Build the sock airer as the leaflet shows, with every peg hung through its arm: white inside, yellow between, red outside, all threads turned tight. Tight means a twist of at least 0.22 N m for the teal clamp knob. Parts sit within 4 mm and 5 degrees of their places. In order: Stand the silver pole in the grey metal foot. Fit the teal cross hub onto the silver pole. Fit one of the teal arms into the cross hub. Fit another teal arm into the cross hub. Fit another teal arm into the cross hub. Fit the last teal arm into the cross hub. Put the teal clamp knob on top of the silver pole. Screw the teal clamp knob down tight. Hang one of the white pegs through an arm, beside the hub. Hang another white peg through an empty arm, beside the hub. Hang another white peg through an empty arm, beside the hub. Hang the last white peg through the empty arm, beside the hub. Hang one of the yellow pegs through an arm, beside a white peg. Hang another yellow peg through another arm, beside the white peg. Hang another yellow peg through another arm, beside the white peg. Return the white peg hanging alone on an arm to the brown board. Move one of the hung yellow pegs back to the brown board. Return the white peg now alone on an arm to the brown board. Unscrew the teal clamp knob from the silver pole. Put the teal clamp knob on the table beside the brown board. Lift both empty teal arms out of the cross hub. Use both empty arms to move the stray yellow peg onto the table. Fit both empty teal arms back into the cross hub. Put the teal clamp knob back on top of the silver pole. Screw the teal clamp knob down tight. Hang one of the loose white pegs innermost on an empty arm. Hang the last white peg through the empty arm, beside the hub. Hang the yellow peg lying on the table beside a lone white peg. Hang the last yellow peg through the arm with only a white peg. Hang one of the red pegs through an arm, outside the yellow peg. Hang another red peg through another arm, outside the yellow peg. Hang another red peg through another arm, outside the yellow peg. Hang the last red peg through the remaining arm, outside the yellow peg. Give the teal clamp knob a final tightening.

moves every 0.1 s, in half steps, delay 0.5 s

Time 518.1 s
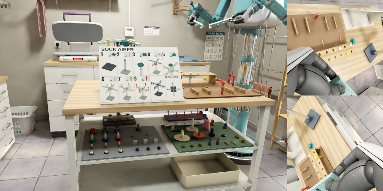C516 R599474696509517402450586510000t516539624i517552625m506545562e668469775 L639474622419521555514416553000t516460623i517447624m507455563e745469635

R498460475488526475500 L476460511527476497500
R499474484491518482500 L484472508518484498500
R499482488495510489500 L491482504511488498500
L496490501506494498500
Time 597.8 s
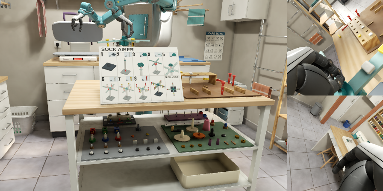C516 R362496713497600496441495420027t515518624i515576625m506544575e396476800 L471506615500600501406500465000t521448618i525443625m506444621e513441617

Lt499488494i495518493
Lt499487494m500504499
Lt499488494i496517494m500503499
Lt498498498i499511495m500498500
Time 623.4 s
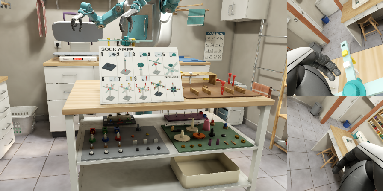C516 R362496713497600496441495420027t515518624i515576625m506544575e396476800 L471496616500600500568500573044t515483624i524424625m506424625e554421614

hold
Lt500502501i500497501m500502499
Lt500510502i498488502m499515491
Lt500520501i496478501m499528474
Lt500522499i494478498m500529457
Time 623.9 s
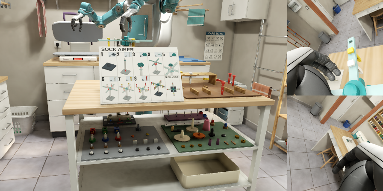C516 R362496713497600496441495420027t515518624i515576625m506544575e396476800 L471496616500600500558500581044t515483624i524424625m506424625e550420614

Lt500520497i494483496m501517462
Li495492497m501505479
Lm500502493
Lm500500495
Lm500500496
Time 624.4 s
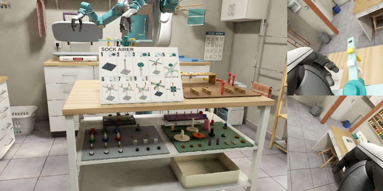C516 R362496713497600496441495420027t515518624i515576625m506544575e396476800 L471496616500600500558500581055t515496626i521407627m504446608e550420614

hold
hold
L510498486499496498500t500492501i500505501
L524494472499492498500t500487501i500511501
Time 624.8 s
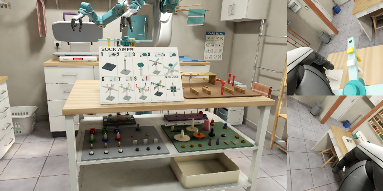C516 R362496713497600496441495420027t515518624i515576625m506544575e396476800 L471496616500600500558500581069t515512623i515397625m506457578e550420614

L543490452499488498500t500485501i500512501e554518498
L561490437498484497500t500488500i500507499e572526500
L579498428497480495500t500488500i500507499e582540503
L594512428496476493500t500487500i500509500e585544508
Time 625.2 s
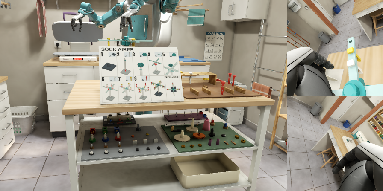C516 R362496713497600496441495420027t515518624i515576625m506544575e396476800 L471496616500600500558500581070t515512623i515397624m506457574e550420614

L601532439497472492500t500487500i500511500e580550511
L604548457497470492500t500489500i500511500e575554515
L603566477497472492500t500491500i500511500e567560518
L598576492497474492500t500500499i500503500e559560520
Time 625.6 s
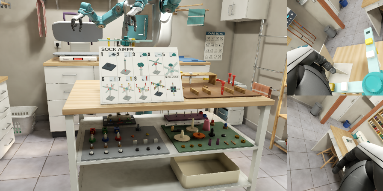C516 R362496713497600496441495420027t515518624i515576625m506544575e396476800 L481494605502600499550500587047t515495624i515410626m506457574e560423614

L593584503497474492500t501490498i501512498m500500498e548554521
Re499502498 L589588508497474492500t500499500i500504500m500499500e543550524
L589588508498474494500t500498501
L590588509500474493500t500496500i500506499m500500501
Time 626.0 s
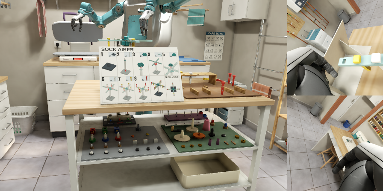C516 R362496713497600496441495420027t515518624i515576625m506544575e396476800 L503502593507600498532500595026t515481624i515423626m506457574e577434616

L590588509500474493500t501484496i502517495m500500497
L588586509500476493500t500501500i500499500m500500501e526534524
L582580508500478493500t499505501m500500501e519528518
L577574506498480494500
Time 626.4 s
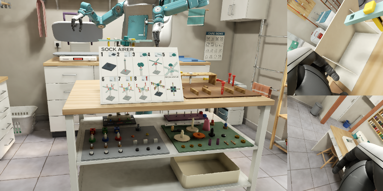C516 R362496713497600496441495420027t515518624i515576625m506544575e396477800 L522520594512599498513500599017t516475624i516431625m506456573e588446621

L562560507499482496500i499496501
L549548505501486497500
L534532504501490497500
L521520503
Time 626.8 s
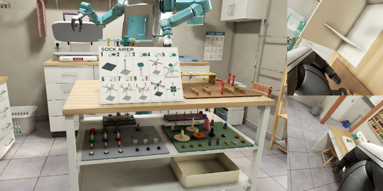C516 R362496713497600496441495420027t515518624i515576625m506544575e396476800 L541538596517598501495500600007t516469623i516438624m506456573e595453626

L508510502500498500500
hold
L500500500
hold
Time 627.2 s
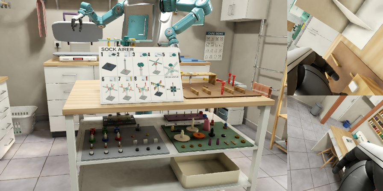C516 R362496713497600496441495420027t515518624i515576625m506544575e396476800 L554550597520598503483500599018t515476624i515430626m506456574e596456627

hold
Re506492501 L491508494e477496484
L485518488
L485530488500498500500
L490536492
L494530494500500500500
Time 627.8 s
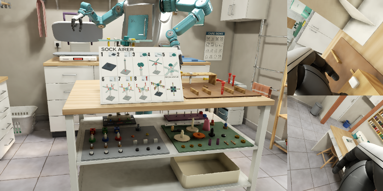C516 R362496713497600496441495420027t515518624i515576625m506544575e396476800 L556552597520598504482500598018t515476624i515430626m506456574e596456627

L497520499
L500510500
hold
hold
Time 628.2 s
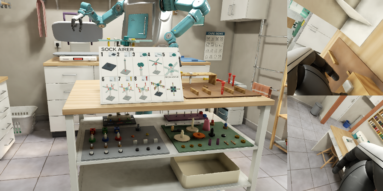C516 R362496713497600496441495420027t515518624i515576625m506544575e396475800 L553557595520598504481500598018t515476624i515430626m506456574e591457624

Lt501496500i500504500
Lt501494500i500506500
Li500506500
Lt500494500i500506500
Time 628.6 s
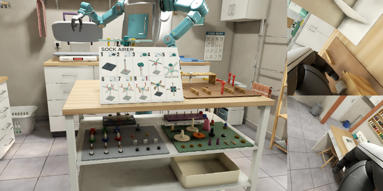C516 R362496713497600496441495420027t515518624i515576625m506544575e396475800 L553560595520598504481500598018t515476624i515430626m506456574e588459622

Lt500495500i500506500
Lt501495500i500501500
Lt501494500i500501499
Lt501496499i501506498
Lt501493498i501511497m500500498
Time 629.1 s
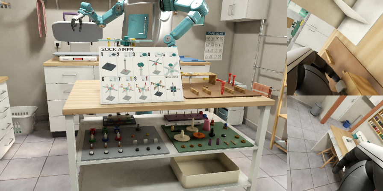C516 R362496713497600496441495420027t515518624i515576625m506544575e396475800 L553560595520598504481500598012t515473625i515435626m506456574e588459622

Li501512498m500500497
Lt501491497m500500497
Lt502489497i502510497m500500497
Lt502488497i502510497m500500497
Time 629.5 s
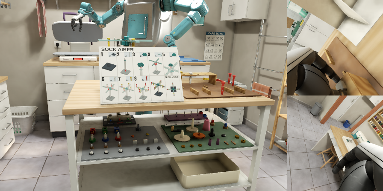C516 R362496713497600496441495420027t515518624i515576625m506544575e396475800 L553560595520598504481500598008t514470625i515436626m506456574e588459622

hold
Li501511496m500500497
hold
L501494502m500500497
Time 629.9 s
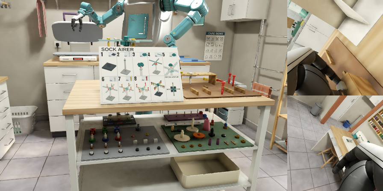C516 R362496713497600496441495420027t515518624i515576625m506544575e396475800 L553560595520598504481500598007t514470625i515440626m506456571e588459622

L501478502
L500454500t501490497i502509497m500500497
L500434500t501493498i501506498m500500497
L497418499t501494499i501505499m500500499
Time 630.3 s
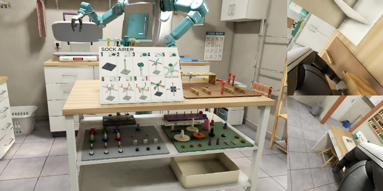C516 R362496713497600496441495420027t515518624i515576625m506544575e396475800 L553560595520598504481500598007t515470625i515440626m506456568e588459622

L493410500500502500500t501493498i501506498
L476406497500510500500t501492498i501508498
L450406493500522500500t501491497i501509497
L431406491500530500500t501490497i501510497m500499499
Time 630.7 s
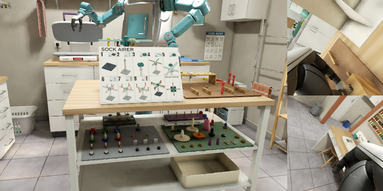C516 R362496713497600496441495420027t515518624i515576625m506544575e396475800 L553553595520598504481500598007t515470625i516440626m506456565e591457624

L422406492501534497500t501489497i502511497
L422406492500534500500t501488497i502512497
L422406492500534500500t501490498i502510497m500500499
L422408492500534500500t500494499i500507498
